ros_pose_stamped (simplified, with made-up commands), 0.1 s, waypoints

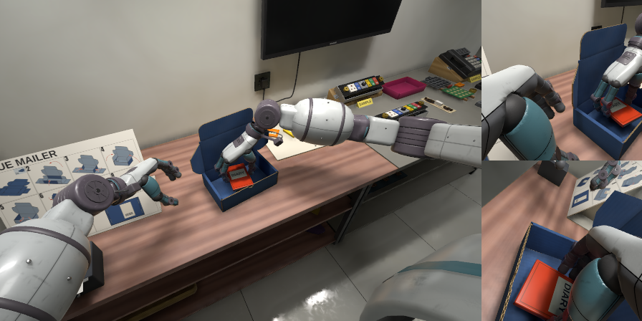R 717 124 61, 0 1 -100, 14 99 1, 73, tips 20 8 153, 30 100 155, 6 101 154. L 665 350 162, -2 -52 -85, -94 30 -17, 70, tips 22 -13 153, 30 -103 154, 6 -103 154. Base. Camera 165 333 697, 67 -27 -69, -41 -91 -4
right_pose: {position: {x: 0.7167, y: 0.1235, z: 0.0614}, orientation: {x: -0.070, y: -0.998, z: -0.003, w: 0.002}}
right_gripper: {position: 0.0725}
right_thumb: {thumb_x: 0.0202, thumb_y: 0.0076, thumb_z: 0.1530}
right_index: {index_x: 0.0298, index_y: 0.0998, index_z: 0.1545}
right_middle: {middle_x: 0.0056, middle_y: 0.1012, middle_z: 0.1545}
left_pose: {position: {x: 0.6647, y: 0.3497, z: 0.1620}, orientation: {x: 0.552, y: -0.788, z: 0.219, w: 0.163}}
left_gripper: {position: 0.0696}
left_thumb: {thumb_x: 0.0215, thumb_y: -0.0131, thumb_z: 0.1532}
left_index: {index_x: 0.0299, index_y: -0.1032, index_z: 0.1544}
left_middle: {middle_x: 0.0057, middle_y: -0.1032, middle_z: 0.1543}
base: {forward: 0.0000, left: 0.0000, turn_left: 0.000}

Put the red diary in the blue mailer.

right_pose: {position: {x: 0.7184, y: 0.1245, z: 0.0269}, orientation: {x: -0.071, y: -0.997, z: -0.006, w: -0.002}}
right_gripper: {position: 0.0581}
right_thumb: {thumb_x: 0.0208, thumb_y: 0.0238, thumb_z: 0.1523}
right_index: {index_x: 0.0297, index_y: 0.0901, index_z: 0.1543}
right_middle: {middle_x: 0.0057, middle_y: 0.0964, middle_z: 0.1541}
left_pose: {position: {x: 0.6647, y: 0.3493, z: 0.1626}, orientation: {x: 0.552, y: -0.788, z: 0.219, w: 0.162}}
left_thumb: {thumb_x: 0.0216, thumb_y: -0.0132, thumb_z: 0.1531}
left_index: {index_x: 0.0298, index_y: -0.1036, index_z: 0.1544}
left_middle: {middle_x: 0.0057, middle_y: -0.1031, middle_z: 0.1544}
base: {forward: -0.0005, left: 0.0004, turn_left: 0.000}
